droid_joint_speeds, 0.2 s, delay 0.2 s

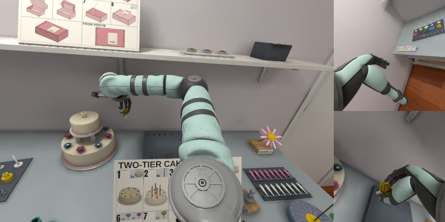R joints 84 94 -80 95 97 -109 133, 479 -555 272, 2 -8 -100, 22 -97 8, 30, tips 12 18 104, 20 60 105, 6 60 105. L joints 15 131 17 98 147 -85 47, 408 364 506, 0 0 -100, -100 0 0, 81, tips 13 10 103, 18 -89 104, 3 -90 105. Torso joints 280. Base. Head -66 27. Camera 77 -84 616, 32 -81 -48, -91 -41 8

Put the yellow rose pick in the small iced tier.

[0.13, -0.64, 0.14, -0.75, -0.22, 0.13, -0.52, 0.82, 0.005, 0.000, 0.002, 0.000, 0.000, 0.000, 0.000, 0.000, 0.000, 0.01, 0.00, 0.00, 0.00, 0.00, 0.00, 0.00, 0.00, 0.000, 0.000, 0.000, 0.000, 0.000, 0.000, 0.000, 0.000, 0.000, 0.000, 0.000, 0.000, 0.00, 0.00, 0.00]
